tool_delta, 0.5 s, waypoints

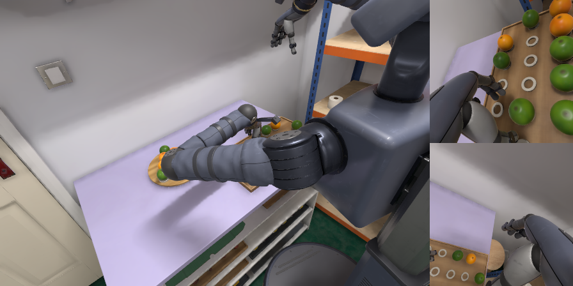R 219 253 845, 0 100 0, -38 0 92, 96, tips 15 -12 123, 21 106 124, 4 106 125, -13 107 122, -28 104 102. L 110 618 775, -1 100 -2, -31 -3 -95, 61, tips 15 -9 124, 24 -84 126, 6 -85 126, -10 -40 66, -21 -39 60. Base. Camera 706, -7 62 78, 99 11 0

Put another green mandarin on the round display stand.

R500500500 L513497505503501499501t500500500i500499500m500500500r500500500l500500500 B500500500
